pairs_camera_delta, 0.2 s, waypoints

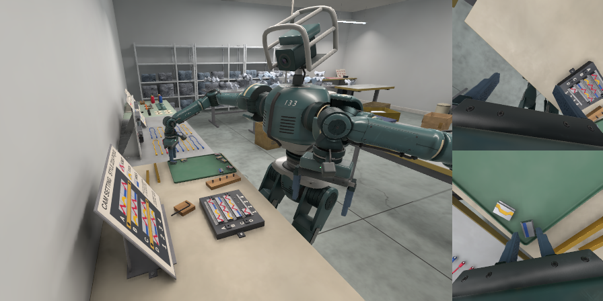R -310 39 1300, 0 93 38, -14 37 -92, 34. L 239 132 574, 0 93 38, -82 -22 53, 110. Base. Camera 574, 0 -92 -38

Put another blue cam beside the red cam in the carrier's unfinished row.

R: position x=+1 y=+10 z=+2 | base forward=+0 left=+0 turn_left=+0.0
